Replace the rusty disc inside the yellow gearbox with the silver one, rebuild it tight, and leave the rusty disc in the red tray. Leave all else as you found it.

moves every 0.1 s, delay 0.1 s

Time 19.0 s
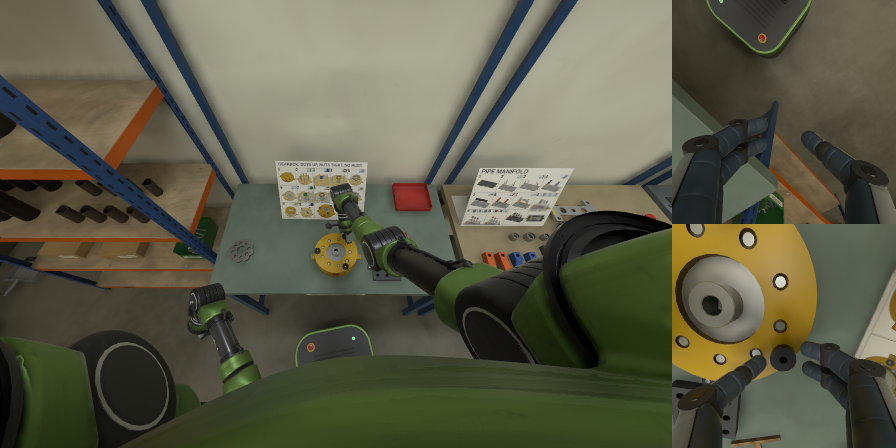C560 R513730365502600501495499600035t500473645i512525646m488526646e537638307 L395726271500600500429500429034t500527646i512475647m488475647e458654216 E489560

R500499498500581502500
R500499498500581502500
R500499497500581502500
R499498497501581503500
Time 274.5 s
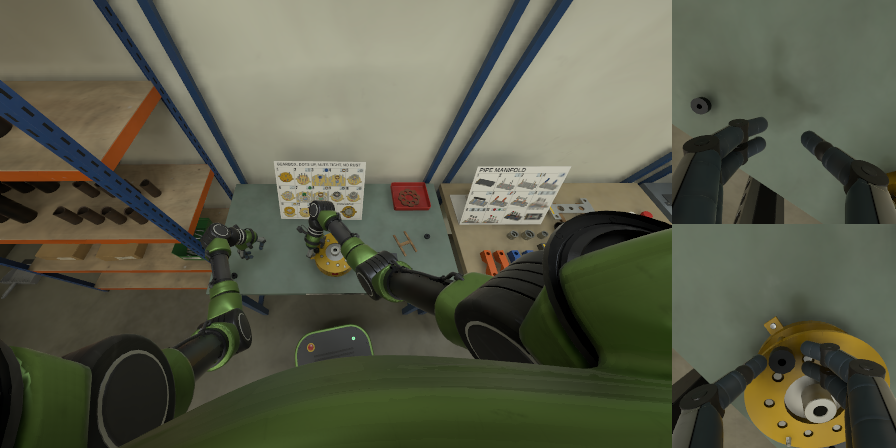C560 R480730348499600502527499596035t500474646i512526647m488525647e527642296 L414728345500600500580500561035t500526645i512475647m488474647e434653257 E489560

R501498497499419498500
R501498497499419498500
R501498498500419498500
R501498498501419498500
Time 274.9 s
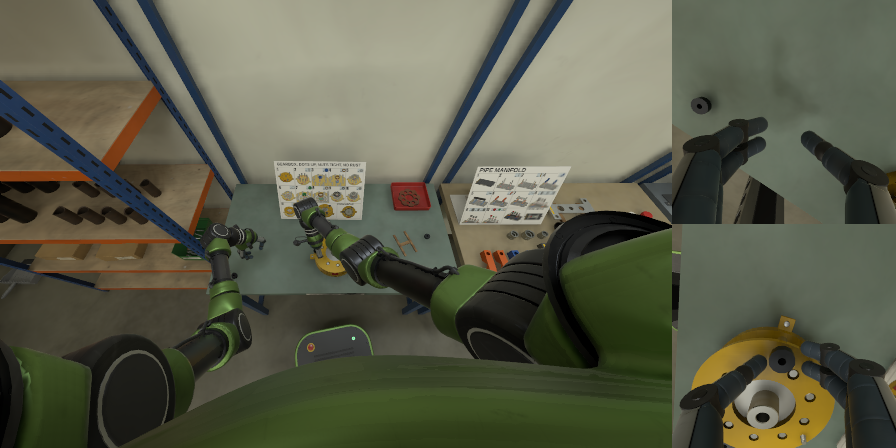C560 R480730348498600500442499581035t500474646i512526647m488525647e518637299 L414728345500600500580500561035t500526645i512475647m488474647e434653257 E489560

R502499498501419498500
R503499498501419498500
R503499499502419498500
R503499499502419499500
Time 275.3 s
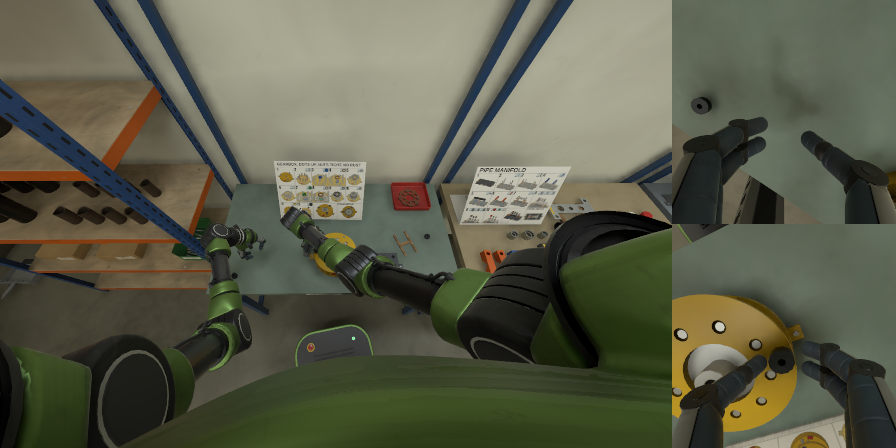C560 R480730348498600499400498506035t500474646i512526647m488525647e520643289 L414728345500600500580500561035t500526645i512475647m488474647e434653257 E489560

R502499499502419499500
R502498499502419499500
R502499500502419500500
R503500500503419501500
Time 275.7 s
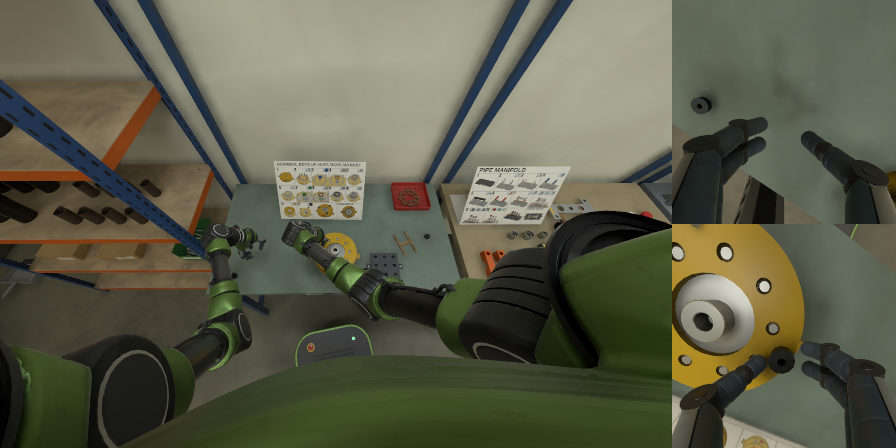C560 R480730347499600498425498434035t500474646i512526647m488525647e527649279 L414728346500600500580500561035t500526645i512475647m488474647e434653258 E489560

R502501500503423501500
R502501501503429501500
R501500502503438502500t500506500i500494500m500495500
R501499502503454502500
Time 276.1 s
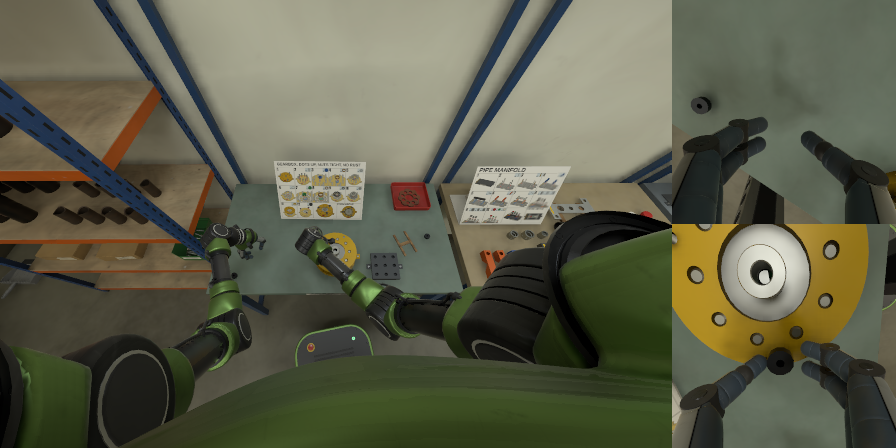C560 R480731347501600498511497401035t500474646i512525647m488525647e540654269 L414728346500600500580500561035t500526645i512475647m488474647e434653258 E489560

R501499501502470502500t500500499i500494500m500495500
Ri500494500m500494500
R500499499501493501500t500498500i500494500m500495500
Rt500499500i500494500m500494500
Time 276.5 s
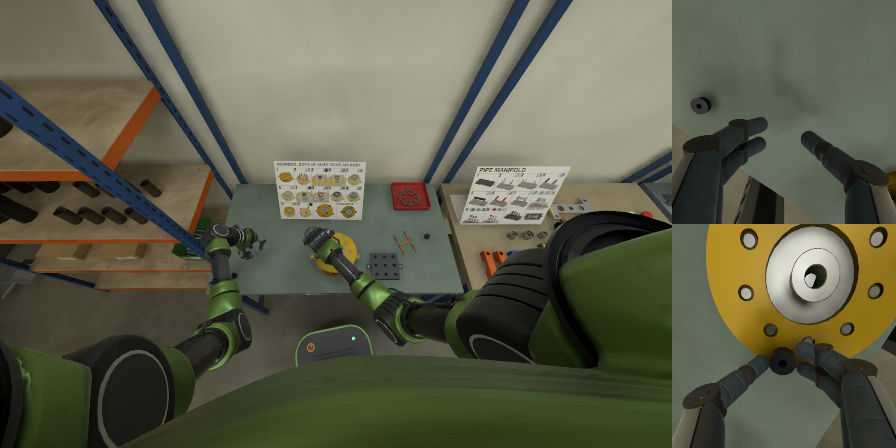C560 R480731348500600499543499410027t500475645i512518647m488519647e542655267 L414728346500600500580500561035t500526645i512475647m488474647e434653258 E489560

Ri500494500m500494500
Ri500499499m500494500
Rt500501500i500497499m500498499
Rt500511497i500490496m500492496
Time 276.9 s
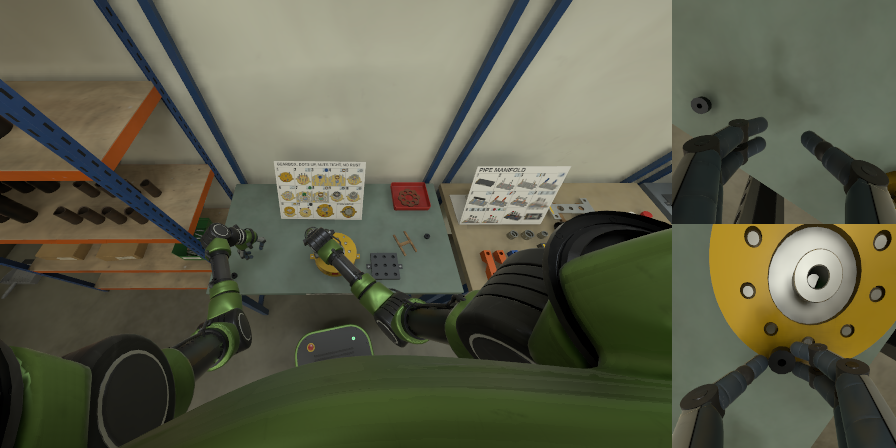C560 R480731348500600500545500411023t500475645i512515647m488514647e542655267 L414728346500600500580500561035t500526645i512475647m488474647e434653258 E489560

Rt500524491i500480492m500483492
Rt500533482i500472485m500474486
R501499500500511500500t500530485i500474487m500475488
R501499499500528500500t500523490i500478490m500480491
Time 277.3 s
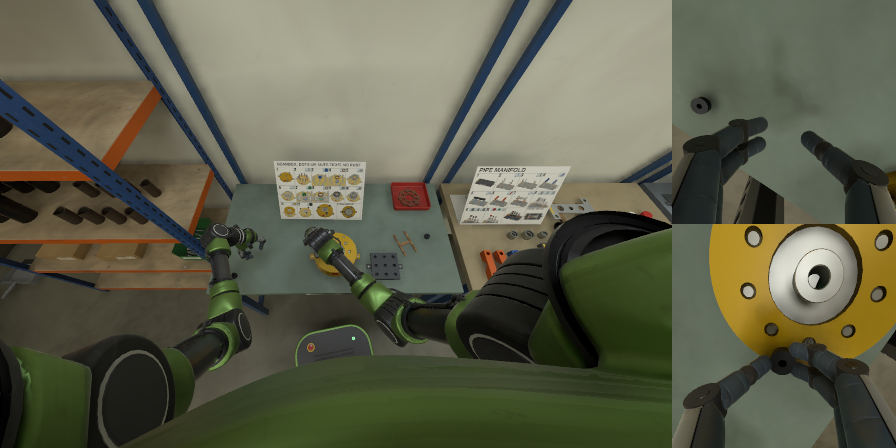C560 R480731348500600500544500410017t500479644i512514646m488513646e542655267 L414728346500600500580500561035t500526645i512475647m488474647e434653258 E489560

R500498499500544500500t500520491i500479490m500481491
R500499499500559500500
R500499500501569500500t500525489i500477489m500479490
R500499500501576499500t500524490i500479490m500481491
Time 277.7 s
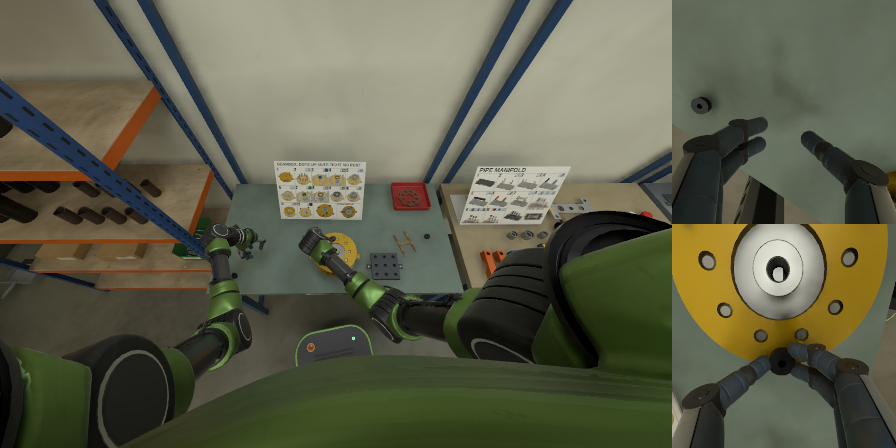C560 R480731347499600498497498400017t500478644i512513646m488513646e539654269 L414728346500600500580500561035t500526645i512475647m488474647e434653258 E489560

R500498500501579499500t500527488i500477489m500478490
R501498500501581499500t500530485i500474487m500476488
R501498500500581498500t500531484i500473486m500474487
R501498500500581498500
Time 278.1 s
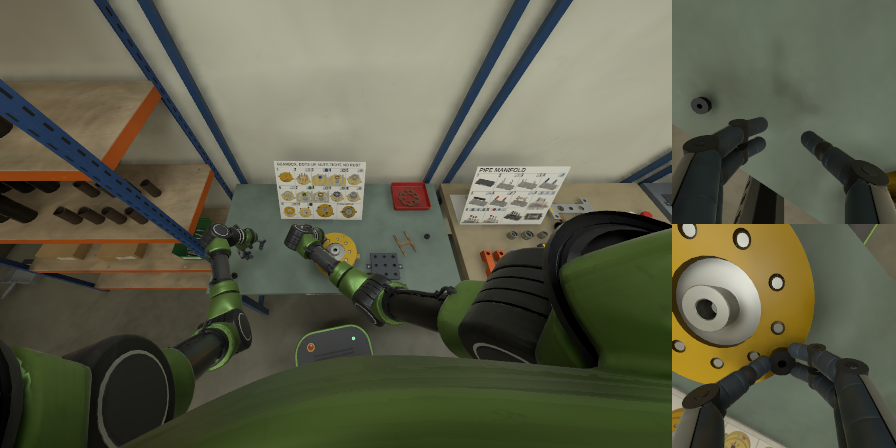C560 R480731348498600500421498438017t500479644i512513646m488513646e528650278 L414728346500600500580500561035t500526645i512475647m488474647e434653258 E489560

R502498500499581498500
R502498500499580499500
R502498500499580499500
R503498499499581500500
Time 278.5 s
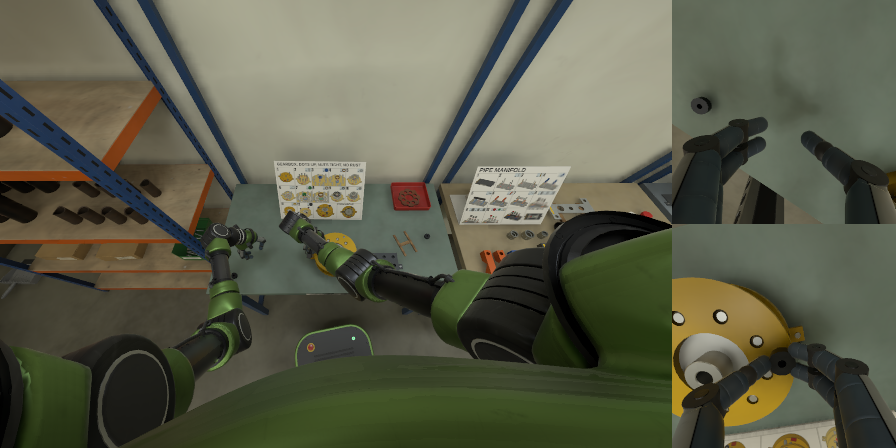C560 R480731348499600501403499523017t500479644i512513646m488512646e518641291 L414728346500600500580500561035t500526645i512475647m488474647e434653258 E489560

R503498499498581500500
R503498499498581500500
R503498499498581501500
R502498498498581501500
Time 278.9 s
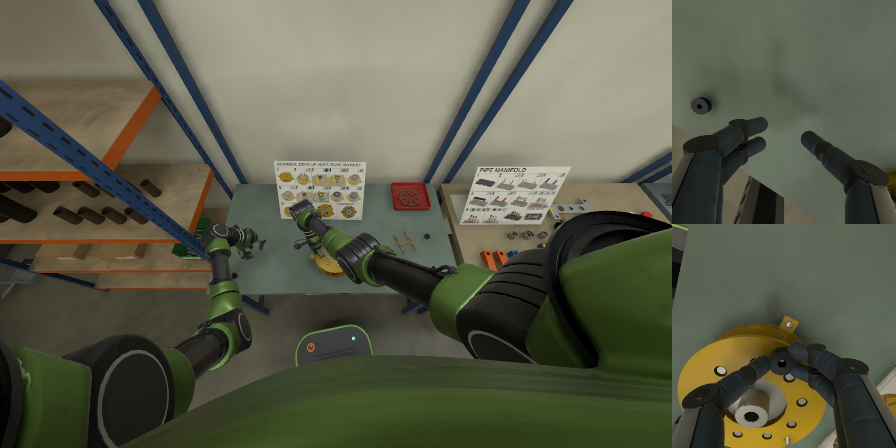C561 R480731348500600502457499590017t500479644i512513646m488512646e518636300 L414728345500600500580500561035t500526645i512475647m488474647e435653257 E489560

R502498498499581502500
R502498498499581502500
R502498498499581502500
R501498497499581502500
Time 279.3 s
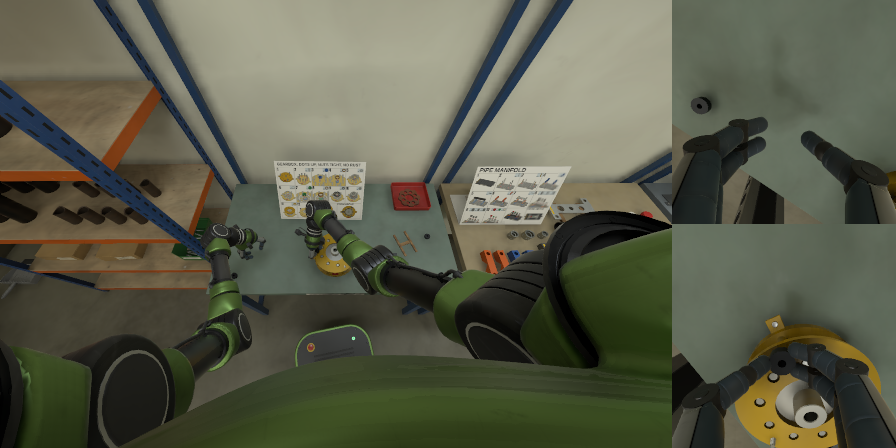C560 R481731348502600501553498585017t500479644i512513646m488512646e531645292 L414728345500600500580500561035t500526645i512475647m488474647e434653257 E489560

R501498497499582502500
R501498497500582502500
R501498498501581502500
R500498498501576502500
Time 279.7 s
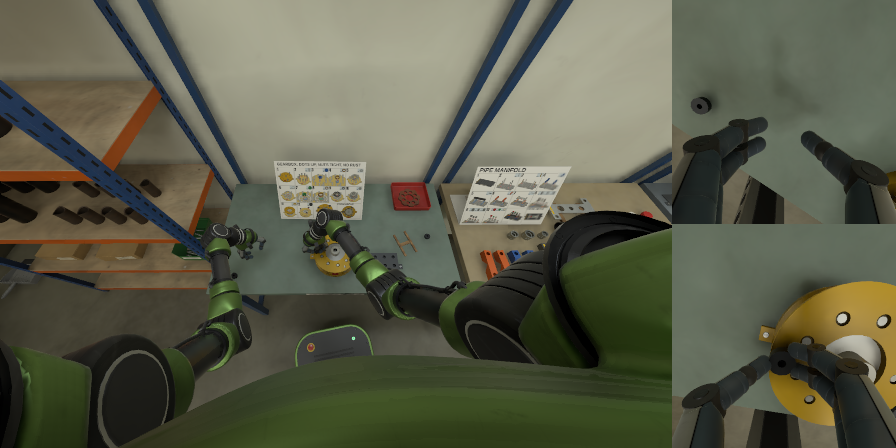C560 R481731348503600499599497511017t500479644i512513646m488512646e539652278 L414728345500600500580500561035t500526645i512475647m488474647e434653257 E489560

R500498498502570503500
R500498498502561503500t500521491i500482491m500483492
R500498499502545502500t500505499i500495499m500496499
R500498499502528502500t500499500i500501500m500501500
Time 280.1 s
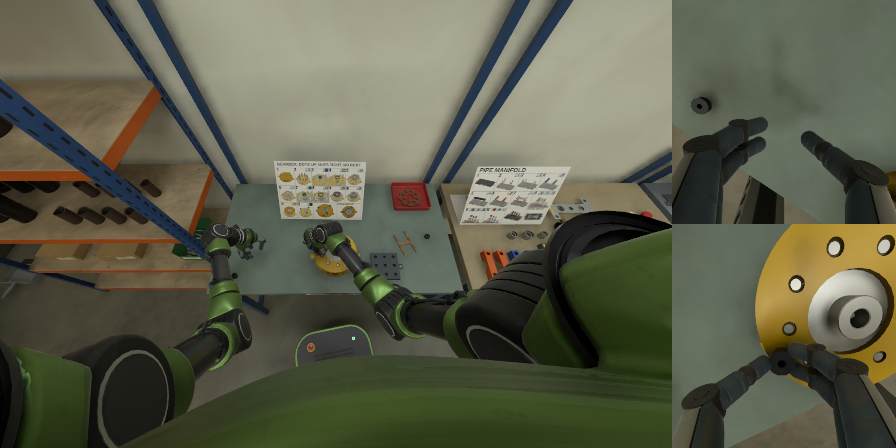C560 R481731348501600499586498449017t500478644i512513646m488512646e543655270 L414728345500600500580500561035t500526645i512475647m488474647e434653258 E489560

R500498500502514501500t500498500i500502500m500502500
R500499500501506501500t500497500i500503500m500503500
R500499500t500496500i500507500m500506500
Rt500494501i500512500m500511500
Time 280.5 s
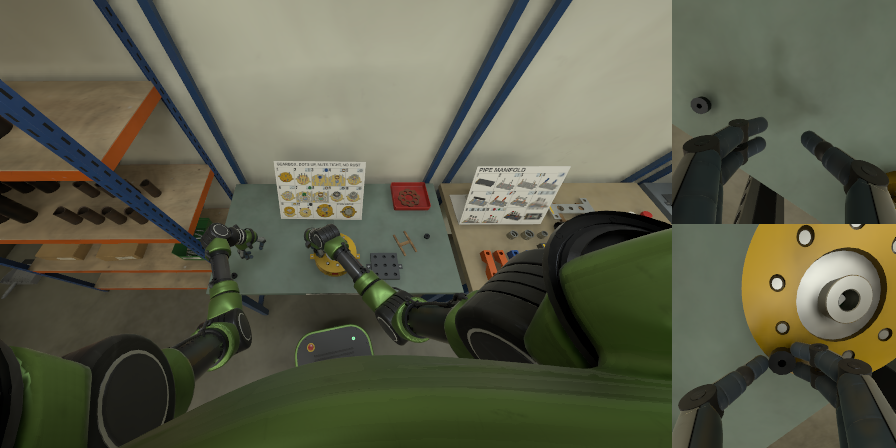C560 R480731348500600500575500434025t500474644i512517647m488517646e543655268 L414728346500600500580500561035t500526645i512475647m488474647e434653258 E489560

Rt500497501i500510500
Rt500500501i500506500m500506500
R501499499500488500500t500503501i500501500
R501498499500470500500t500502500
